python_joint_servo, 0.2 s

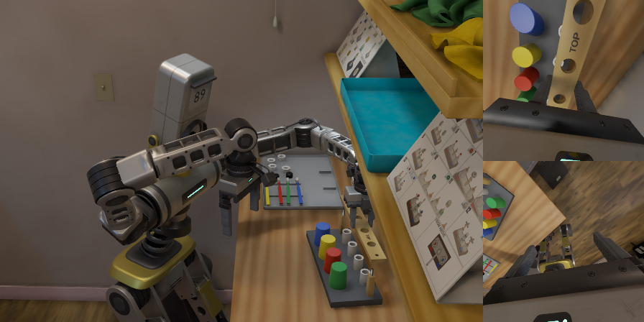R joints 153 33 -118 91 -40 101 -130, 367 -167 1230, 0 0 -100, 0 -100 0, 110. L joints 102 52 -97 84 -83 93 -22, 502 310 989, 0 1 -100, 80 59 1, 43. Torso joints 387. Base. Camera 936 -1092 1932, -47 76 -46, 85 52 -1
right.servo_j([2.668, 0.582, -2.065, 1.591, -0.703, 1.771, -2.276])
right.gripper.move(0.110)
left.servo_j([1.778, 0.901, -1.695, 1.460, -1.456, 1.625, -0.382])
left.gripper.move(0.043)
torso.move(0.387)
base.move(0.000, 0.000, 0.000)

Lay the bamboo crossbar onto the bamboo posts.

left.servo_j([1.767, 0.871, -1.688, 1.488, -1.454, 1.617, -0.324])
left.gripper.move(0.037)
